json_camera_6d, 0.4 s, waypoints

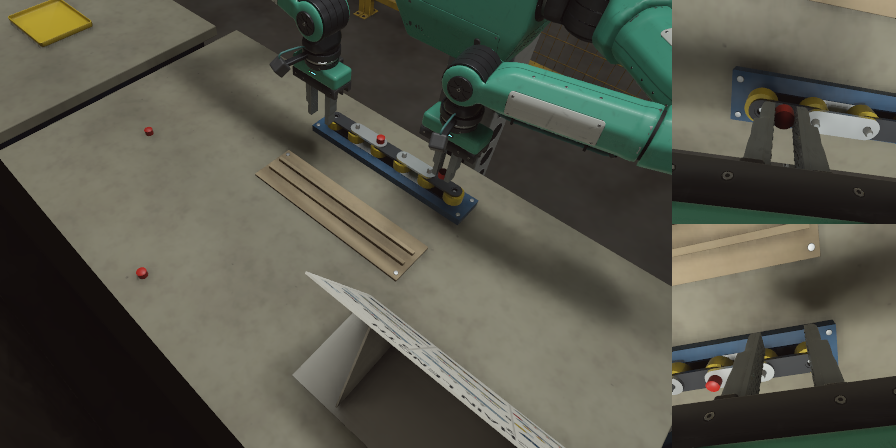R -30 -227 961, -3 61 80, -73 -55 39, 36. L 201 -98 877, -2 60 80, -73 -55 39, 17. Base. Camera 742, 2 -60 -80
{"right": {"position": [-0.030, -0.227, 0.961], "rotation": [-0.679, 0.571, -0.462, -0.734, -0.555, 0.392], "gripper": 0.036}, "left": {"position": [0.201, -0.098, 0.877], "rotation": [-0.678, 0.580, -0.452, -0.735, -0.551, 0.395], "gripper": 0.017}, "base": [0.000, 0.000, 0.000]}

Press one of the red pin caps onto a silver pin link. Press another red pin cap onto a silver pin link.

{"right": {"position": [-0.140, -0.236, 0.965], "rotation": [-0.686, 0.563, -0.462, -0.727, -0.564, 0.391], "gripper": 0.036}, "left": {"position": [0.186, -0.122, 0.925], "rotation": [-0.670, 0.584, -0.458, -0.742, -0.550, 0.384], "gripper": 0.008}, "base": [0.000, 0.000, 0.000]}
